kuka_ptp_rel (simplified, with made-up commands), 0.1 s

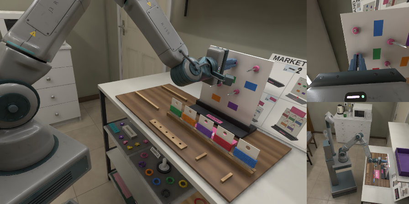R joints 11 36 -40 116 -23 -66 125, 593 -392 253, 92 -39 1, 1 2 -100, 4. Torso joints 457. Base. Camera -79 -477 409, 76 45 -47, 53 -85 5

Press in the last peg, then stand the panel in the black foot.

PTP_REL {A1 -0.09, A2 0.11, A3 0.03, A4 0.12, A5 0.38, A6 -0.38, A7 -0.41}
GRIP(0.0)
